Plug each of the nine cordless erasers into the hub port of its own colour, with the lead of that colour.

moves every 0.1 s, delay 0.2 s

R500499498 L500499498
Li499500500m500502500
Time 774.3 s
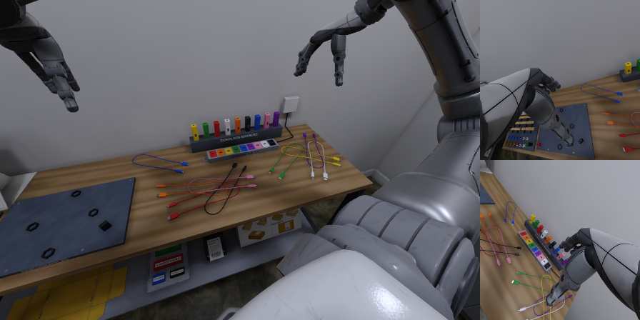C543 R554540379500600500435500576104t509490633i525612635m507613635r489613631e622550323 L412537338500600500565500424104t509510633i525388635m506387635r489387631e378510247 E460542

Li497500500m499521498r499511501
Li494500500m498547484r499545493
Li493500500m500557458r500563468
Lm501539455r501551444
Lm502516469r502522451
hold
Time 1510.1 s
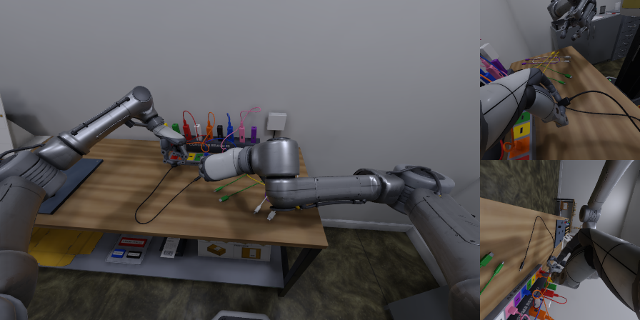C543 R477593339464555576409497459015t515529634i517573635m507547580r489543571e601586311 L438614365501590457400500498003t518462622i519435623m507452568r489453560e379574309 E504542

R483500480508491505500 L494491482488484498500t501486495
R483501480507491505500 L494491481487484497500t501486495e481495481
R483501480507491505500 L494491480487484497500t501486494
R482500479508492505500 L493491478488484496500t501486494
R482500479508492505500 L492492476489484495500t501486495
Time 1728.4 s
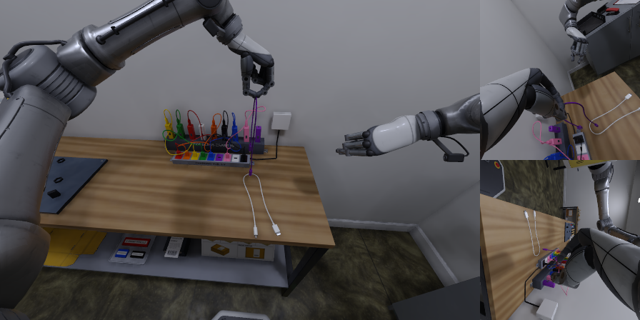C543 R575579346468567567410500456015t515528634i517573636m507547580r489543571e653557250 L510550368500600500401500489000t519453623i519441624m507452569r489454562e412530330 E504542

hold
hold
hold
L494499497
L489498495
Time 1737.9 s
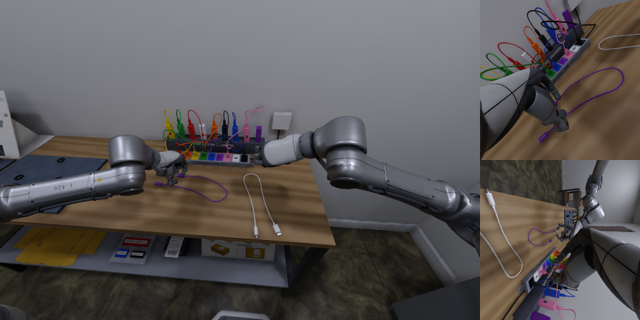C543 R518593350480567571404500472015t515528634i517573636m507547580r489543571e628585291 L441623356501600500472500404013t516470623i518428624m507453580r489456571e358575283 E504542

L477505510500487501500
L478506510
L486503507501498500500
hold
hold
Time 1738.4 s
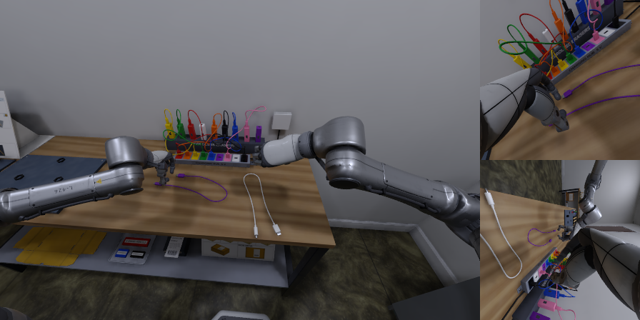C543 R518593350480567571404500472015t515528634i517573636m507547580r489543571e628585291 L430625361500600499490500400013t516470623i518428624m507453580r489456571e357576280 E504542

hold
L500499499
L500499499
R502499499
hold
hold
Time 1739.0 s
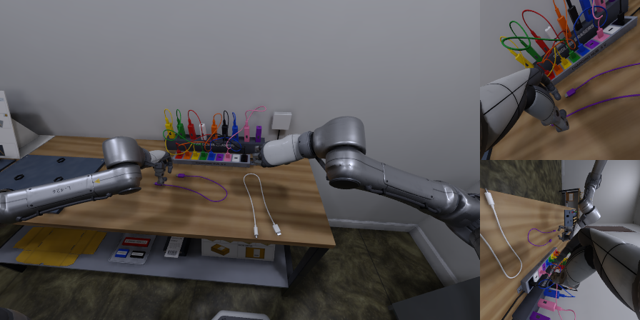C543 R519593350480567571404500472015t515528634i517573636m507547580r489543571e628585291 L430626361500600500491500400013t516470623i518428624m507453580r489456571e357576280 E504542

hold
L505505511
L510512524500499501500
L513516531499498501500
R501500500 L512516528
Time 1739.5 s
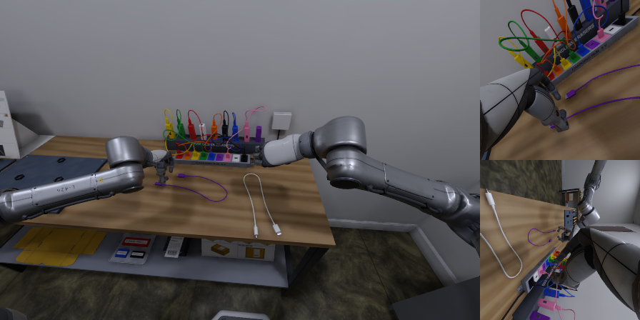C543 R519593351480567571404501472015t515528634i517573636m507547580r489543571e628585291 L432629368500600500492500400013t516470623i518428624m507453580r489456571e360580284 E504542

L507517517
R500499498 L503519505
L501516499e504510499
L500511499501499500500e502505499
L500506499
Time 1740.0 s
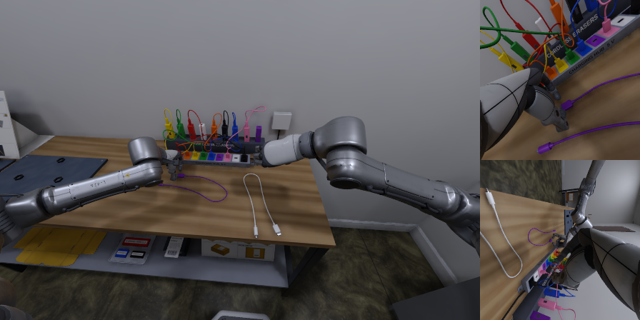C543 R519593350480567571404500472015t515528634i517573636m507547580r489543571e628585291 L434638374500600499493499400013t516470623i518428624m507453580r489456571e366587289 E504542

L501503499
Li499500500
Li499499500
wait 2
Lt501496500i500503501
Lt501495500i500504501
Lt501495500
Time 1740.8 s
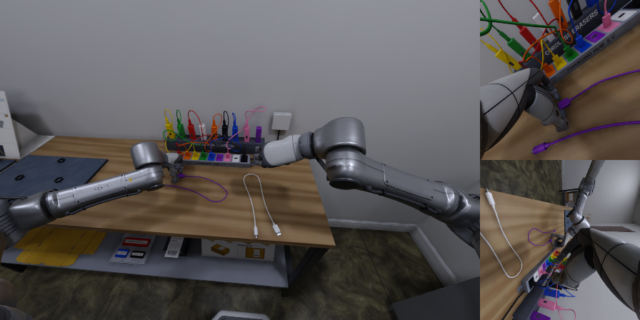C543 R519593351480567571404500472015t515528634i517573636m507547580r489543571e628585291 L434639374500600500493500400010t517468622i518430623m507453580r489456571e366588289 E504542

Lt501495500i501505500
L500501498t501495500i501505500
Lt500498500i500502500
Lt500495498i500505498m500500499r500500499
Lt501489495i502511495m500500497r500500497
Lt502484494i503515493m500500496
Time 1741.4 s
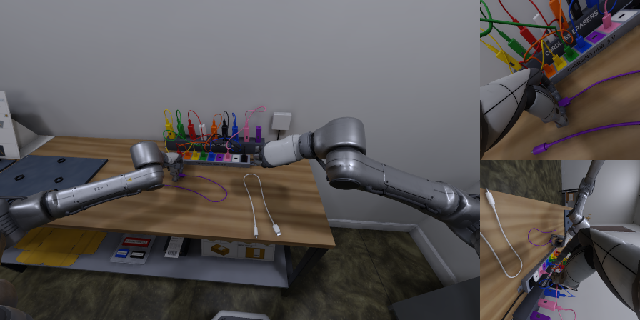C543 R518593351480567571404500472015t515528634i517573636m507547580r489543571e628585291 L434639374500600500493500400004t517463623i518433624m507453580r489456571e366588289 E504542

Lt501485495r500500497
L500497498t501485495m500500497r500500497
L501492496t501486495m500500497r500500497
L502486493500501499500t501486495m500500497r500500497
L503481489500501498500t501486494m500500497r500499497
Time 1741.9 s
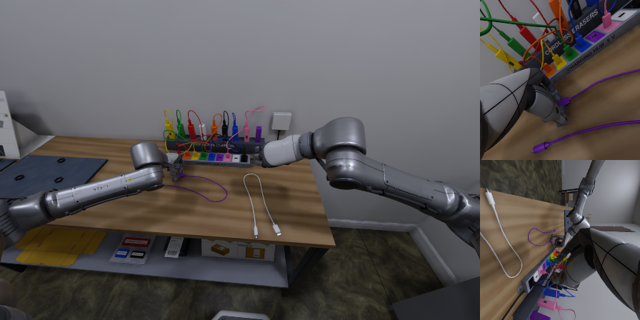C543 R519593350480567571404500472015t515528634i517573636m507547580r489543571e628585291 L434638374500600500493500400002t518461622i519434623m507453574r489456566e366587289 E504542

R497498498501499501500 L502480486499502494500t501486494m500500497r500499497
R491498496502495502500 L502482486499503488500t501486495m500500497r500499497
R484497495503490503500 L502485488498504483500t501486495m500499497r500499498
R480496495504487504500 L502487488498505481500t501486495
R479496495505485504500 L503487489497505481500t501486495m500499498r500499499
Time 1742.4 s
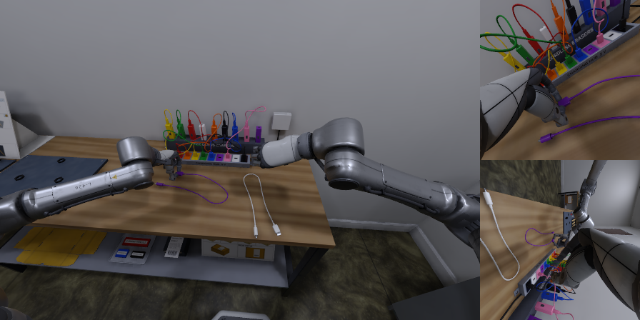C543 R515592350473565571406499465015t515528634i517573636m507547580r489543571e627585292 L436630368515599498489500401002t518461622i519434623m507453569r489455561e360582283 E504542

R480497495505484504500 L503488489497505481500t501486495m500499499
R481497495505484505500 L504487489497505481500t501486494
R482497495505484505500 L504487489496504481500t501486494
R482497495505484505500 L505487489496504481500t501486495
R483497495505484504500 L506486490496505482500t501486495
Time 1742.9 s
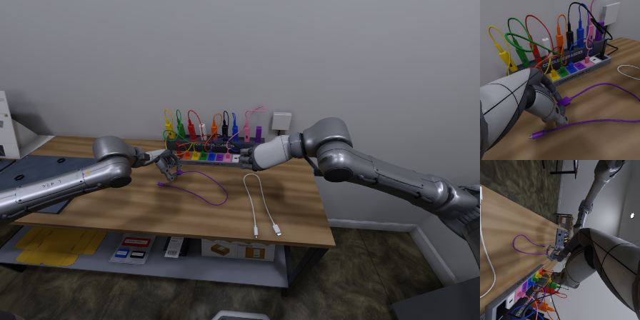C543 R503591347450556566419496441015t515528634i517573636m507547580r489543571e625583295 L439623362545589490480499402003t518461622i519434623m507451567r489454560e354575273 E504542

R483497496505485504500 L507486489496505482500t501486495
R482496496505485505500 L508484490495505482500t501486494
R481497496504484505500 L509484490494505482500t501486494
R481497496505484504500 L511482490494505482500t501486495
R480496496505484504500 L513481489494505482500t501486495
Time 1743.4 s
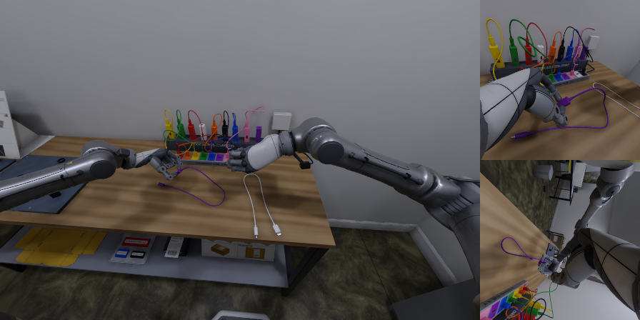C543 R493589345429546553438496421015t515528634i517573636m507547580r489543571e619583301 L444615357570569479472500404003t518461622i519434623m507451567r489454560e352570270 E504542

R478496495505484504500 L514478489494505482500t501486495
R478495495504486504500 L515477490494504483500t501486494
R479496495503489503500 L514479492495504486500t502486494
R482496495502494502500 L513482494496503490500t502486495e505512505
R485497496 L511485495497502493500t502486495e504507506
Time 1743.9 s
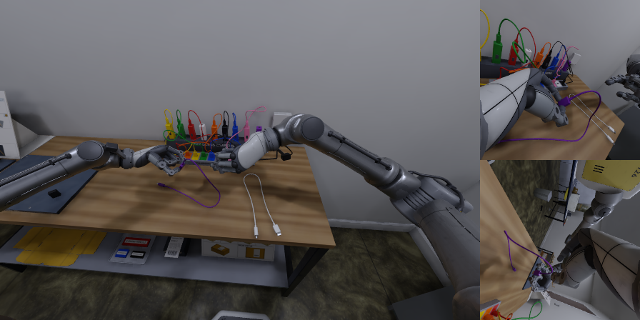C543 R481587342415537536461499408015t515528634i517573636m507547580r489543571e606588308 L451604352584544468465500406003t518461622i519434623m507451567r489454560e353579269 E504542

R490497496 L508489496498501495500t502486495e503505504
R495498497 Lt502486494
Lt502486494
hold
hold
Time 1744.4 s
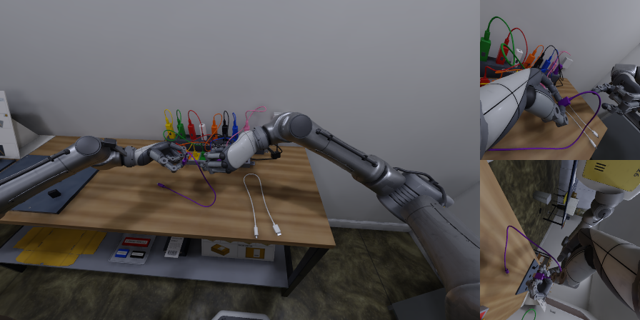C543 R476586341414536535462500407015t515528634i517573636m507547580r489543571e602588310 L454600351587536465463500407003t518461622i519434623m507451567r489454560e354580270 E504542

hold
L501499499
L502499499
L503499499
hold
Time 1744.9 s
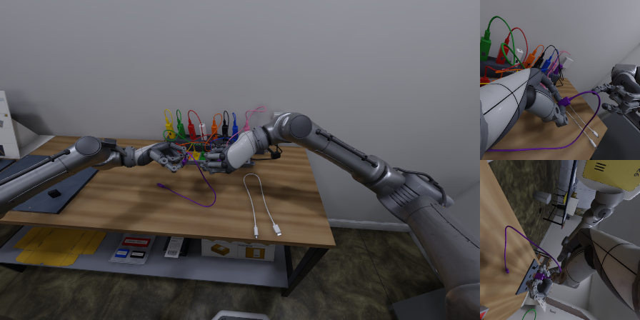C543 R476586341414536535462500407015t515528634i517573636m507547580r489543571e602588310 L454600351587536465463500407003t518461622i519434623m507451567r489454560e354580270 E504542

hold
hold
hold
hold
hold
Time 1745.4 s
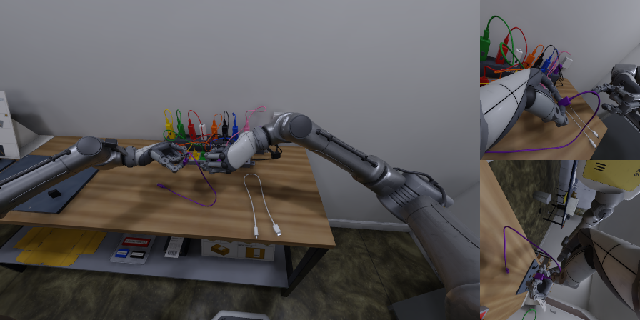C543 R476586341414536535462500407015t515528634i517573636m507547580r489543571e602588310 L455600351587536465463500407003t518461622i519434623m507451567r489454560e354580270 E504542

hold
hold
hold
hold
hold
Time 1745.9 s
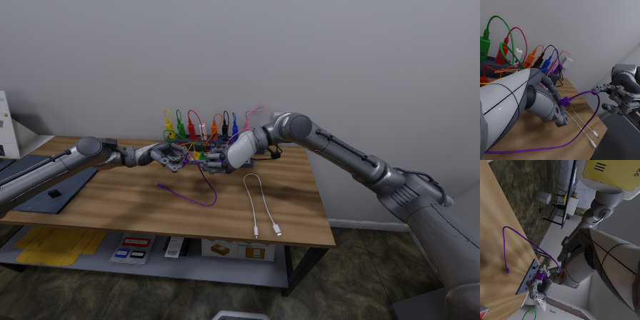C543 R476586341414536535462500407015t515528634i517573636m507547580r489543571e602588310 L455600351587536465463500407003t518461622i519434623m507451567r489454560e354580270 E504542

hold
hold
hold
hold
hold
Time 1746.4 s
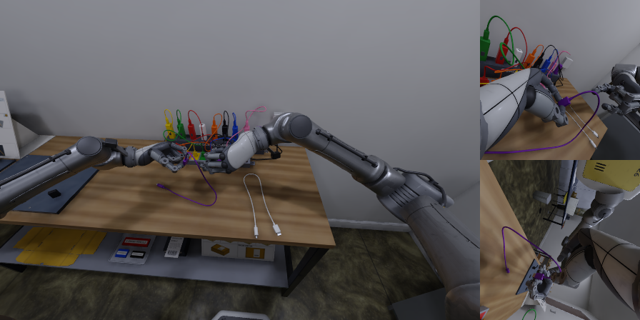C543 R476586341414536535462500407015t515528634i517573636m507547580r489543571e602588310 L455600351587536465463500407003t518461622i519434623m507451567r489454560e354580270 E504542

hold
hold
hold
R497500496
R493501493
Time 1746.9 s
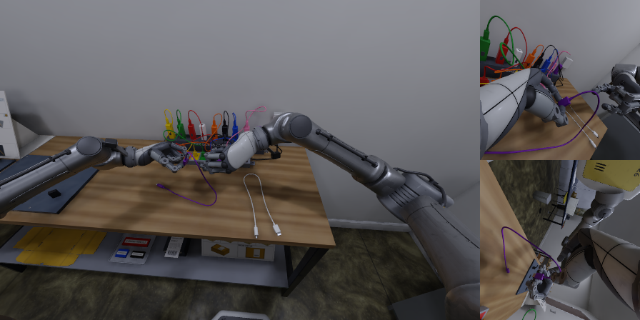C543 R476586341414536535462500407015t515528634i517573636m507547580r489543571e602588310 L455600351587536465463500407003t518461622i519434623m507451567r489454560e354580270 E504542

R489503493
R485505498
R478509507e478502510
R472512515e471503512
R474511517e471503511
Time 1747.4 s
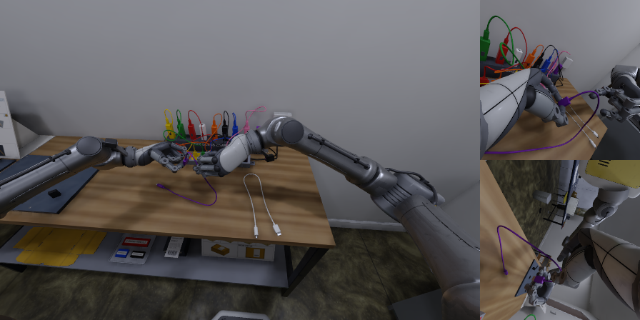C543 R469589341414536535462500407015t515528634i517573636m507547580r489543571e597589312 L455600351587536465463500407003t518461622i519434623m507451567r489454560e354580270 E504542

R481508514e477503507
R487505510e483502505
R490504507e484501505
R491503505e488501504
R493502504
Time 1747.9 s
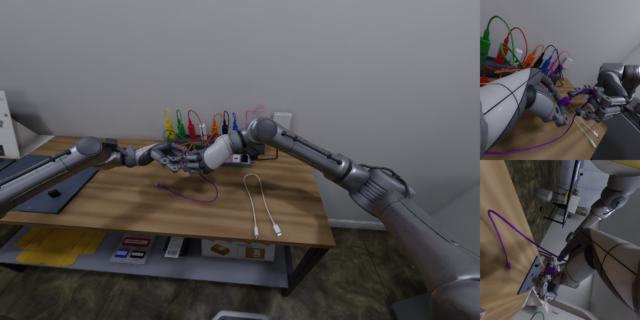C543 R459594348414536535462500407015t515528634i517573636m507547580r489543571e586591316 L455600351587536465463500407003t518461622i519434623m507451567r489454560e354580270 E504542

hold
R500500500
hold
hold
hold
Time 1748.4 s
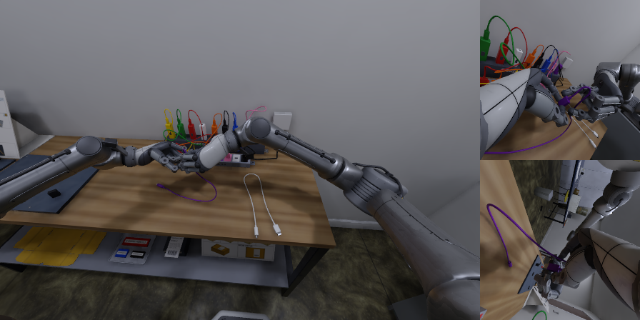C543 R457594349414536535462500407015t515528634i517573636m507547580r489543571e584591316 L455600351587536465463500407003t518461622i519434623m507451567r489454560e354580270 E504542

hold
hold
hold
hold
R500498500500500496500
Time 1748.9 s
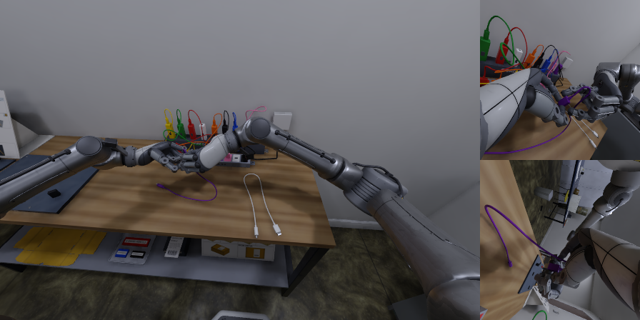C543 R457594349414536535462500407015t515528634i517573636m507547580r489543571e584591316 L455600351587536465463500407003t518461622i519434623m507451567r489454560e354580270 E504542

R499497501499500493500
R499495501499500491500
R499495501499501491500
R500497501500501494500
hold
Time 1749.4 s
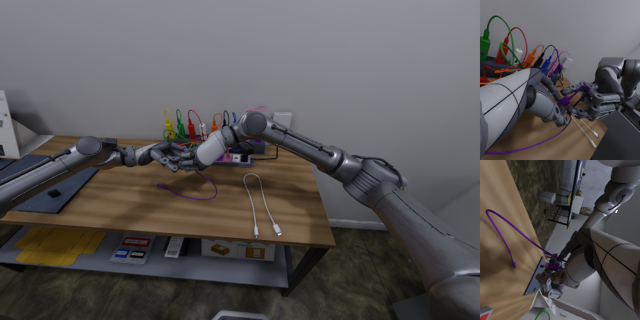C543 R457594350419547535462503408015t515528634i517573636m507547580r489543571e583583320 L455600351587536465463500407003t518461622i519434623m507451567r489454560e354580270 E504542

hold
L501499499
Rt500502500i499498500
Rt501505500i500494500
R501498499t501505500
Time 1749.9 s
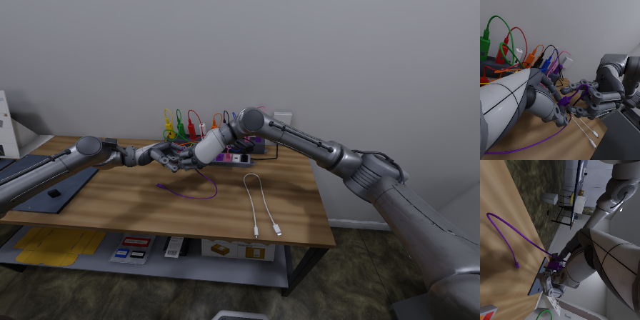C543 R457594350420548536462504408015t515529634i517572636m507547580r489543571e582582320 L455600351587536465463500407003t518461622i519434623m507451567r489454560e354580270 E504542

Rt501504500i501494500
Rt501504500i501494500
Rt500504500i500494500
Rt501504500i500499499
Rt501513496i502484495m500500498r500500499
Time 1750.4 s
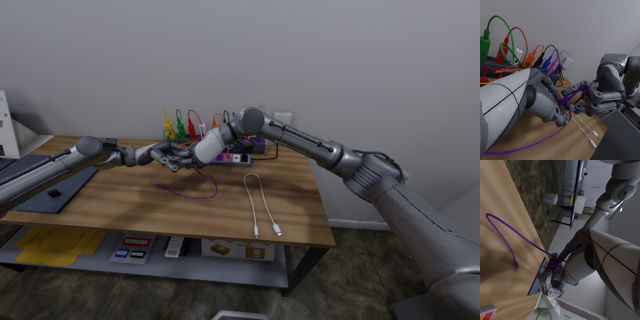C543 R457593350420548535462504408005t516535635i517565637m507547580r489543571e582582320 L455600351587536465463500407003t518461622i519434623m507451567r489454560e354580270 E504542

Rt503527490i505471488m500500496r500500497
Rt505536483i508461480r500500497
Rt504535483m500500497r500500497
Rt504535483m500500497r500500497
Rt504535483m500500497r500500497
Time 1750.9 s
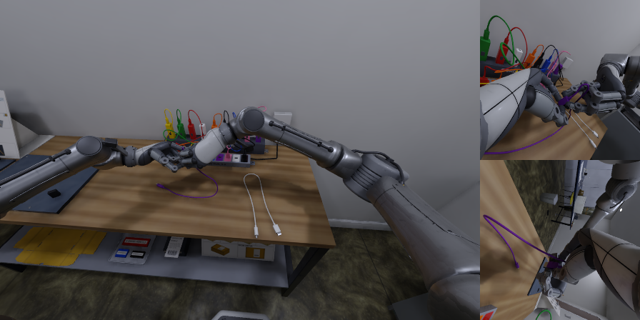C543 R457593350420548535462504408002t516537634i517563636m507547576r489543568e582582320 L455600351587536465463500407003t518461622i519434623m507451567r489454560e354580270 E504542

Rt504535483m500500497r500500497
Rt504535483m500500497r500501497
Rt504536483i508462480m500500497r500501497
Rt504536483m500500497r500501497
Rt504536483m500500497r500501498
